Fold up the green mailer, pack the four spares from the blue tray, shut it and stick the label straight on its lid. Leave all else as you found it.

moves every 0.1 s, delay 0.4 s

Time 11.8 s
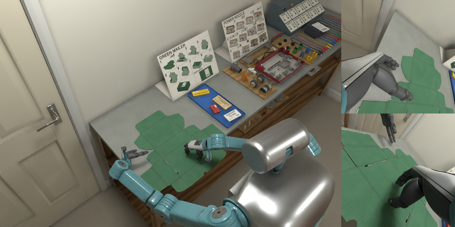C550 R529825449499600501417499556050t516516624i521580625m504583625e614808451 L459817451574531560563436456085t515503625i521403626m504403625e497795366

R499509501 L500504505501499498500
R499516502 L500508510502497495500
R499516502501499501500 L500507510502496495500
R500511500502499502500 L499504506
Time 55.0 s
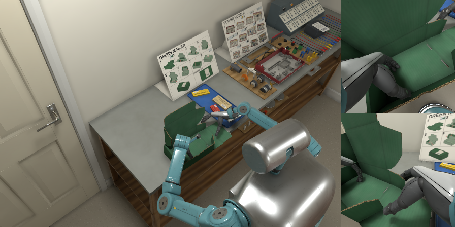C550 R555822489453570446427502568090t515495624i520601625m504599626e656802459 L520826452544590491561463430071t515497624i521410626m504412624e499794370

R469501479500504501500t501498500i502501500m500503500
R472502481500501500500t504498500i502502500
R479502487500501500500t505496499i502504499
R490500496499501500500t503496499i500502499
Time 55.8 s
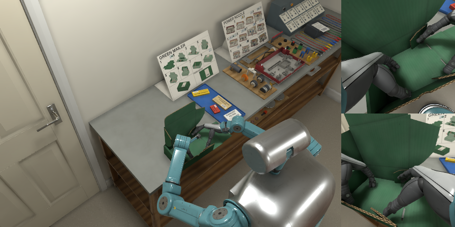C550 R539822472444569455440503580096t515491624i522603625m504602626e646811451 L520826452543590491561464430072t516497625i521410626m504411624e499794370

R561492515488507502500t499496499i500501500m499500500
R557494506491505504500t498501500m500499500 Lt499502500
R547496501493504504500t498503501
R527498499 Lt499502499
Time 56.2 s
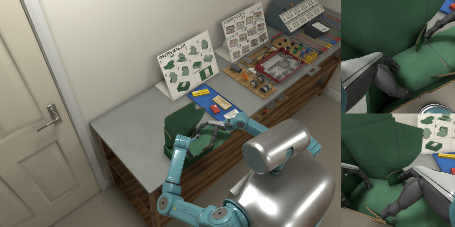C550 R551820479442565451448516584096t517486622i521605624m504608625e658807453 L520826452544590491561464430072t516497625i521410626m504412624e499794370

Lm499467497
R499502501499500500500 Lt498502499
R498502502
hold
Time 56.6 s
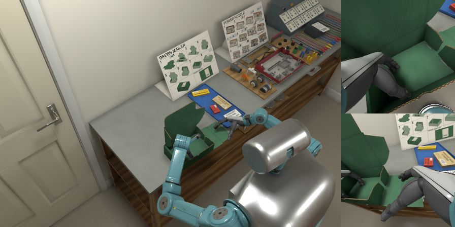C550 R573816481435556449454524585096t515486622i521606624m504607625e676801446 L520826452544590491561463430072t516497625i521410626m504411624e499794370

R499501502
R500501500t500503501i500498501m500497501
R504503495499501501500
R509504489498501502500t500505501m500497500 Lt499501500
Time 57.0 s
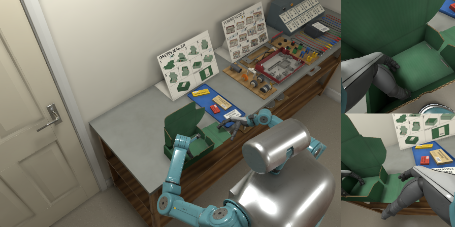C550 R574816481435555449454524585096t515487623i521606624m504607625e676801446 L520826452543590491561464430072t515498624i521410626m504411624e499794370

R514506482496502503500t500503501i500496501m500499500
R516506478495503504500t500514503i500488503m500494500
R517508477495504505500t500503500i500495500m500496500e516502462 Lm499468498
R516510478495504505500t500503500i500497500m500495500e514502459
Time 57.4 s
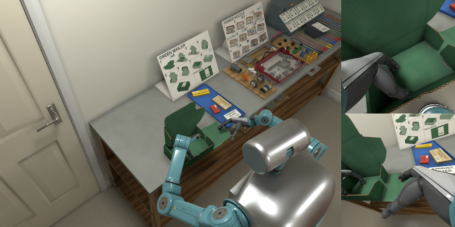C550 R576817478433554448454525585096t515490624i521604625m504604626e679801443 L520826452544590491561464430072t515497624i521410626m504411624e499794370

R512515480496507507500i500503499m500499500
R507522481497510510500t500513501i500493501m500494500 Lt500501501
R497534479498514515500t500502500i500499500m500499500
R487543479499518519500t500513501i500491501m500495500
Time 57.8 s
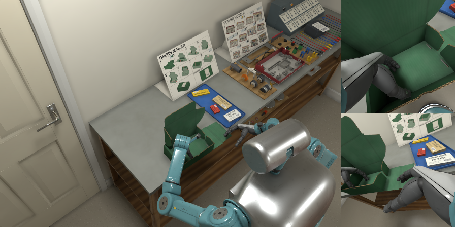C550 R583819468427546449457527586085t516498625i521596626m504600625e686802428 L520826452544590491561463430072t515497624i521410626m504412624e499794370

R478538488503519516500t500493499i500504499m500501500 Lt500501500
R473525500506517509500 Lt500499500i500502500m500490502
R473512512505510504500 Lt501492500i500506500m500499502
R476503519 Lt501484500i500510500m500503501
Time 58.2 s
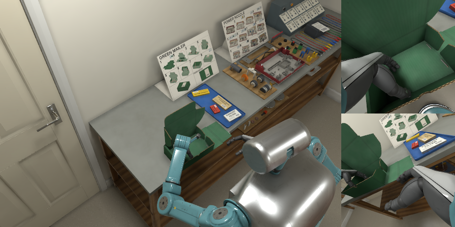C550 R582831460411527464469522593076t516503626i521593626m504596625e683806403 L520826452544590491561463430071t515497625i521410626m504412624e499794370

R485496516 Lt500502499i500498500m499494502
R495489508500499499500e497503506 Li500494500m499491503
R502476505500497497500e504499505 Li500490499m499488503
R504466508500494494500e504500511 Li500491499m499488503
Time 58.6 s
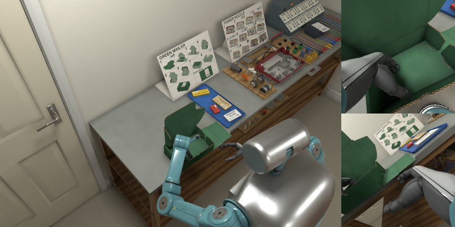C550 R571837464404520480483514597084t515498625i521597626m504597625e670813398 L519826452543590492561464430060t516490625i521415626m505417623e499794370

R502463515501485491500e509500540 Li500492499m498487503
R499465519502476489500 Li500492499m498486503
R496466521504472489500 Lm498485503
R493468521508473489500 Lm498484503
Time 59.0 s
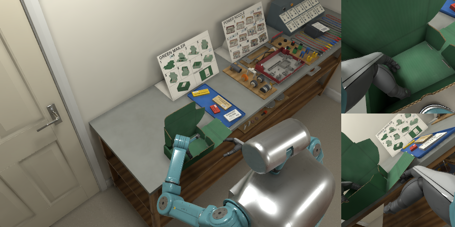C550 R571828466406524476479515597084t515497625i520596626m504597625e670814401 L519826452544590492561464430068t515497624i521412625m505415623e499794369

R485469520513476492500i502501499 Li501495500m499483503
R476470520518480494500 Lm499482503
R464474515520486492500 Lm499481503
R456478508521494488500 Li500498500m499480503
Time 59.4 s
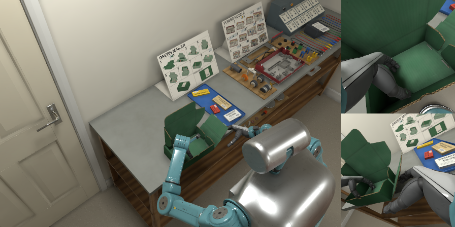C550 R571814473425540447448515584084t515497625i520597626m504597625e673809433 L520826452543590492561464430071t515497624i521408625m504414624e499794369

R453485502521501485500 Li500499500m499479502
R454490498522505484500t500498500i501503501m500502500 Li499500500m499478502
R458495495524507485500 Li500501500m499477501
R464497494526508487500 Li500502500m499476501
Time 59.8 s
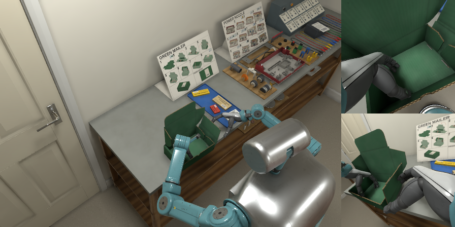C550 R558804479444564447432502574085t515497625i522597625m504597625e661803456 L519826452543590492561464430072t515497624i522406625m504415625e499794369

R473500491527507491500 Li500503500m499475501
R480503488528507494500i500499500 Lm499474500
R485510486528507496500i499499500 Li500502500
R489515486529507497500 Lm498473500
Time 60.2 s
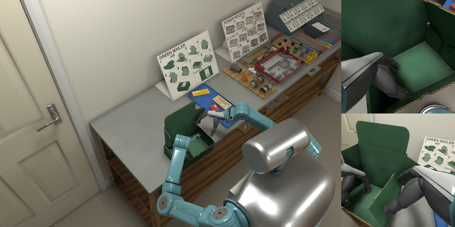C550 R542802478458588478439490578090t514494624i522600626m504598625e640800465 L519826452543590492561464430072t515497624i521406625m504414625e499794370

R495525489529508498500
R499532493528509498500t502500500i499502500m500502500 Lm498472499
R503533499523511498500
R505530505518513499500t501498500i500501500 Lm498471499
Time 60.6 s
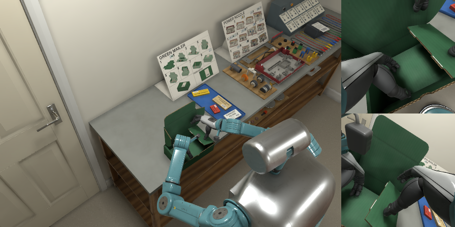C550 R536804474464591520445462574090t514494624i522599626m504599625e630804461 L520826452543590492561464430071t515497624i521409625m504414625e499794370

R505524509513515499500
R505519511509516500500t499498500
R504514509507514501500 Lm499471498
R503510508506510501500t497498499i500502500m500502500 Lm499470498
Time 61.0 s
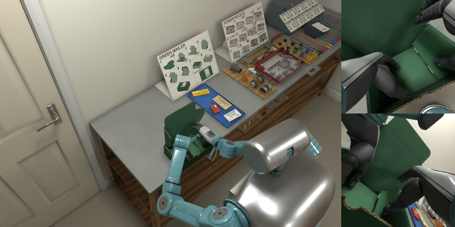C550 R537814474472579555456439565091t517495625i521601626m504600625e630810452 L520826452543590492561464430071t515497624i521409625m504413625e499794370

R505505506503499500500t497498499e509498506 L500514498
R508503506499488498500t495498499e527493518 L499514498m499470498
R511501507497484497500t493499499e534490522 L499514498m498470498
R511500506496484496500t489499500 L498514497m498469498
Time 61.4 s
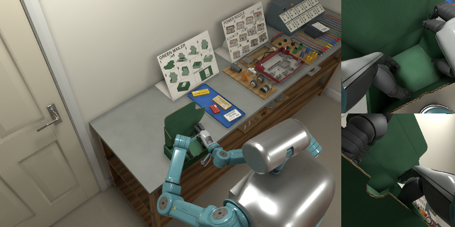C550 R539819478482571568470431565094t519492624i521601626m504601625e626813446 L520826452543590492561464430072t515497624i521409625m504412624e499794370

R509499505496486495500t486498500
R509498505497489495500t481497499 L498514497m497469497
R508498506497492495500t479495498 Lm496469497
R506498506497493494500t477495498 L497514497
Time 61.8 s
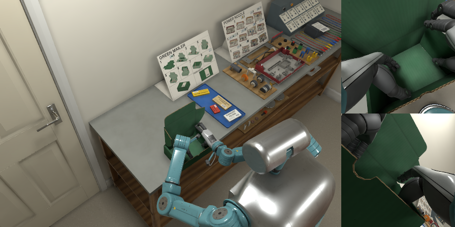C550 R541818478471574561457433561094t529493624i521601626m504602625e636810454 L520826451544590492561464429072t515497624i521409625m505412624e499795369

R505499505t475494497 Lm495469497
R504500504t475494496
Rt473495496
Rt472495495 Lm494470497
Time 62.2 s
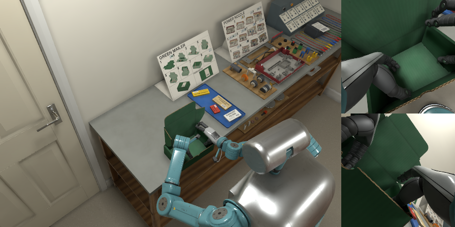C550 R543817478468578553448438559093t528494625i521601626m504602625e642806458 L520826451544589492560464429072t515497624i521409625m506412624e499795369

Rt474496494 Lm493470497
R504501504500498497500t474496494 Lm493470498
R505501504497499494500t474496494 Lm492470498
R505502505493501490500t474497494 Lm492471498
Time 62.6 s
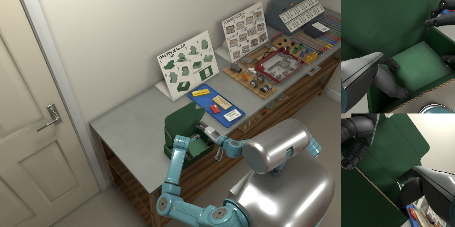C550 R543817478468578553447439559094t520492624i521601626m504602625e642806458 L520826451544589492560464429072t515497624i521409625m506411624e499795369

R505502504491501488500t476496494 Lm491472498
R505504503492501488500t476497494
R505506502493500490500t478496495 Lm491473498
R505508503494500491500t479496495
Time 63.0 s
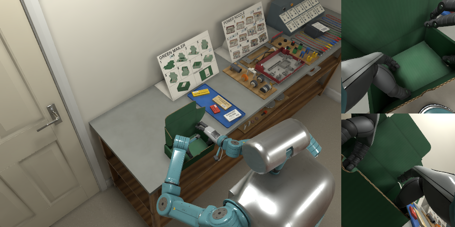C550 R543818478471582549446444563093t518493624i521601626m504602625e640806459 L520826452544589492560464428072t515497624i521409625m505410624e499795369

R504511503494499491500t481496495 Lt500501501m491474499
R504514504493499491500t482496496m500496501e497495506
R504515505494499491500t484497497m500494502
R504514506495499492500t487497498m500491503 Lt500503500m491476499
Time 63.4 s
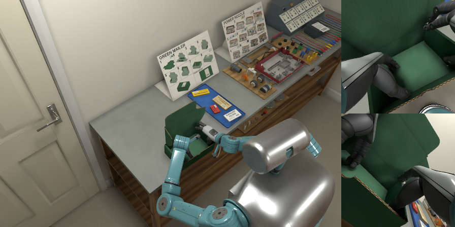C550 R544819478480589541443455569091t517497625i521601626m504605624e636806459 L520826452544589492560464428072t515496624i521409625m505409624e499795369

Rt488497498m500490504
Rt489498498m500488504 Lt499504499m490477499
Rt489498498m500487504
Rt490499498m500485504 Lt500505499m490478500
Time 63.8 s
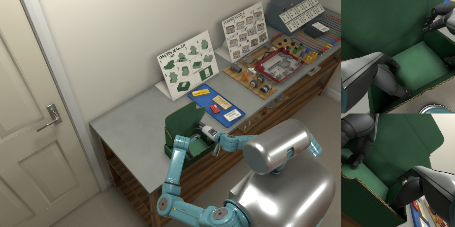C550 R544819477484591539442459571092t516498625i521601626m504609623e634805460 L520825452544589492559464428071t515495625i521409625m505409624e499795369

Rm500484504 Lt500505499
Rt491499498m500483504 Lt500505499
Rt492499499m500482504 Lt500505499
Rm500481504 Lt500505499m491478499
Rt493501500m500480504
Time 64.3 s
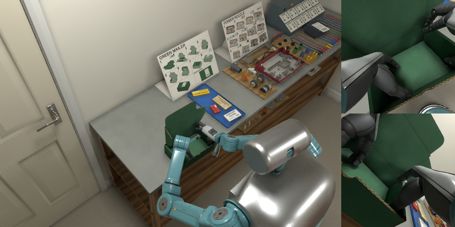C550 R544819477484591539442459570092t517498625i521601626m504609623e635805460 L520825452544589492559464428072t515496625i521409625m504409624e499795369

Rt493501500m499479504
Rt494501500m499478503
Rm499478503 Lt500506500
Rt493500499m499477502
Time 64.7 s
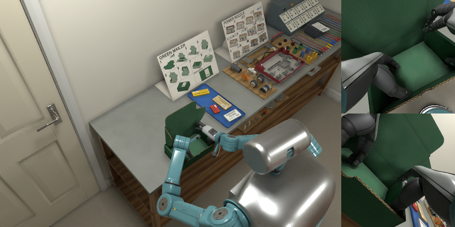C550 R544819477484590540441459570092t518497624i521601626m505608624e635805460 L520825452544589493560465428072t515496624i521409625m504410625e499795369

Rm499476502
hold
R502510502496503496500t493499499i500503499m499477502
R499501497502507501500
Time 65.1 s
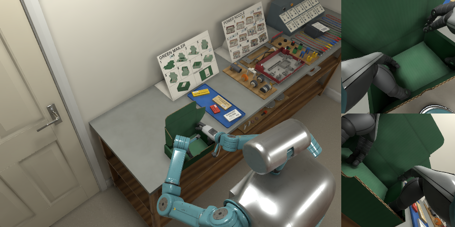C550 R544819477484590540441459569092t518496624i521601626m505607625e635805460 L520825452544589493560465428072t515496624i521409625m504410625e499795369

R498487497499506504500i500503499 Lm493478500
R499473501488498505500
R500466507478492506500m500502500 Lm494477500
R502470509472490508500t499500500m500516499e512484518
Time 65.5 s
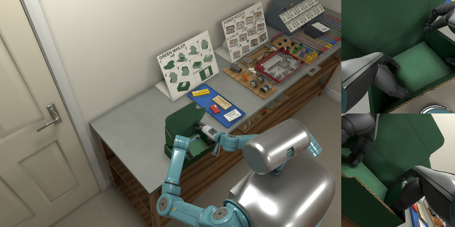C550 R544818477484590541443457570092t517495623i521601626m505604626e633806459 L520825452544590493560465428073t516498625i521409625m503410625e498795369

R508478512471492510500t500504502i500498500m500514499 Lt499503499m495477500
R518486516472496513500t503499502i500501500m500511498
R527492520473500515500t503498501i500499500m500504499
R533495523473503516500i500502499
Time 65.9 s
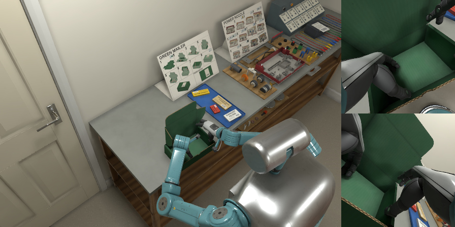C550 R544808478475594524445466576084t512495623i521602625m504587627e635802463 L519825452544590492560465428073t515498625i521409625m503410625e498795369

R532498523475504517500t501500500i500500499m501499500 Lt499503500m495477500
R526500520477504519500i500502499
R511501525479503521500t500503500m500497500 Lt499502500m496477500
R492503538482502525500t500502500i500504498m500497500
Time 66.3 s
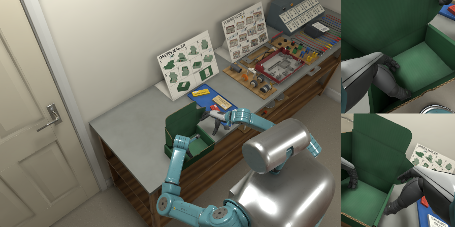C550 R552801483457589485445487583090t514494625i521598626m504601625e652799464 L519825452544590492560465428073t515498624i521409625m503410625e498795369

R479504535486500523500
R475505515491497517500i500505498 Lm496477499
R480504494495494510500t500507501i500503499m500498500
R491504482497492505500t500500499i500507498m500500499 Lm496476499
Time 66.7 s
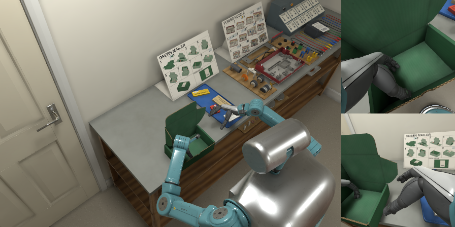C550 R560800492433564462451500587086t515496625i521595627m504599625e661801458 L519825452544590492560465429073t516498624i521409625m504410625e498795369

R505503475498492503500t500499500i501504498m500501500
R518503468499494501500i501505498m500501500
R518503465500496499500i501501499 Lt498501499m495476499
R507503465i501504498
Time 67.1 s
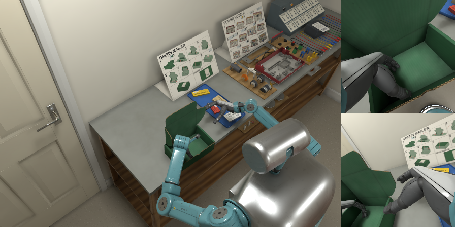C550 R551800496424542451446500584082t515499625i521595627m504597625e655805456 L519825452544590492561464429073t516498624i521409625m504410625e498795369

R492502467500501500500i501504497 Lt499501500m495475499
R480501467499504500500i501504496
R468500471500509499500i501503496e473522478
R456498480501514498500i501498497e451528474 Lt500501500
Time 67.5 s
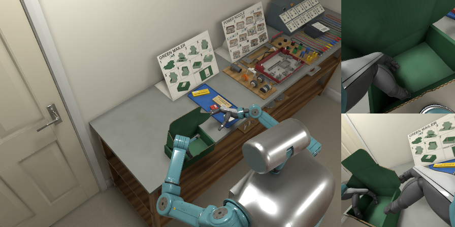C550 R558801483427541445440500580087t515496625i521598627m504598625e664806449 L519825452544590492561464429073t515498624i521409625m504411625e498795369

R451496490501518498500i501496499e439525473
R453497500501518498500i501495501e441517478 Lt500501500
R461499507501516498500i501496502e454508488
R469502510500514499500i500498503e468502496 Lt500501500
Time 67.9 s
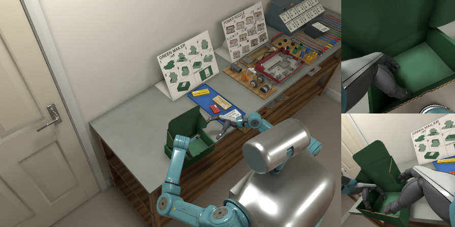C550 R549801470422542453448500586089t515496625i521604622m504598625e654815440 L519825452543590492561464429073t514498624i521409625m504411625e498794369

R479502509500510500500i500499502e482499501 Lt501501500
Re494498505 Lm496474499
R503500497500499497500i500500501
R518499486499494493500 L499515496
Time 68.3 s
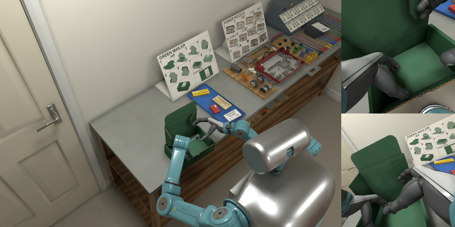C550 R532800471414544473470500596086t515496625i522597623m504597625e635819434 L519825452544590492561464429073t514497624i521409625m504411625e498794369

R530497478499490488500e525493519 Lt501500500
R538496475498487484500i499501500 L499514496497500498500
R537497483500485482500i499499500 L498512496497502498500t501497500i500503500m499495501
R531498497502484481500t500508501i499494501m500497500 L497510496499504499500t500492500i500507500m500502500
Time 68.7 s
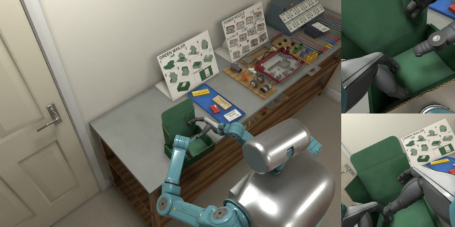C550 R530800471414546478475501597085t515496625i522596625m504597625e636818436 L519825452544590492561464429073t515497624i521409625m504411625e498794369

R528500511508483479500t501518502i500487501m500493500 L492509500501504501500t500482499i499513500m500507500
R531501520515482476500t500500499i500499500m500498500 L486508507502503503500t501471497i499519499m499511500
R535503525520482475500t500498499i501500499m500497500 L479507515504501503500t500503500i500499500m499499501
R536504526524483476500t500494498 L473506522507499504500m499493502
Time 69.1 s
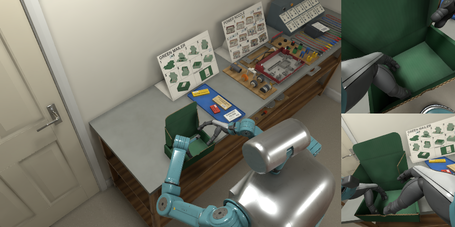C550 R546799462431563464460508591086t515496625i521596625m504597625e645812449 L519826451543590491559465427070t516496624i521411625m505411625e498795368

R533505524523485479500t500501499i500498499m500497500 L469506525508499505500t499515501i501491500
R527505519519487483500t500501500i500498500m500499500 L469507526508499505500m499490503
R518504513513491488500t500512501i500491501m500495500 L469507525507499505500t500499500i500502500
R508502507507496494500t500501500i500500501m500499500 L471508523507500505500m499489503
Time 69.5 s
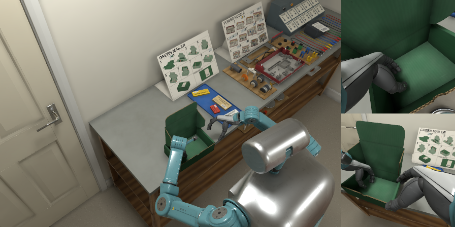C550 R560800471466589469441505580076t515501625i521591626m504593625e652798465 L512828456538592495558472423042t516480624i521422625m505423623e497793369

Ri500501500 L478507517505500504500m499488503
R499501501t500496499 L487506509m499486503
Ri500502499 Lm498485503
Lm498485503
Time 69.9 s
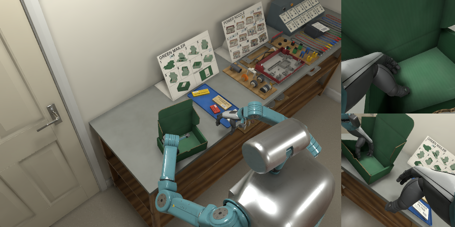C550 R572802479490599489429500571066t515507625i521586626m504589625e657791469 L500828467531595505560485421054t515489624i521417625m504423624e498790373

Lm499486503
hold
Lm499489502
L500505499
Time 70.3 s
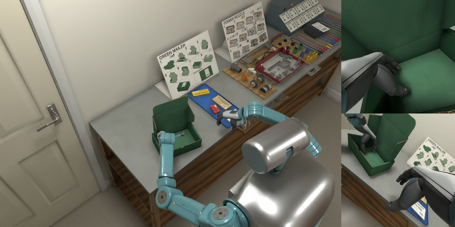C550 R572802479490599490429500570070t515504624i521589625m504590625e657791469 L495828471528596509560490421055t515489624i521418625m504419625e498789374

L500494500m499490502
L501479502
L509462513m501500500e498481516
L517451521501500499500m501508498e503473525
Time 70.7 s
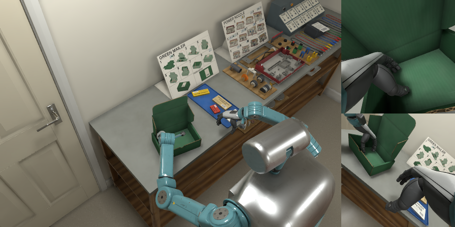C550 R572802479490599490429500571071t515504624i521590625m504590625e657791469 L495828471527596509560490421057t515489624i521418625m504416626e498789374

L515450513502500500500m501510498
L508456498504500501500t500504500i500496500m500504498
L501470482506500502500m500500499
L499481475507501502500t500503500m500498500
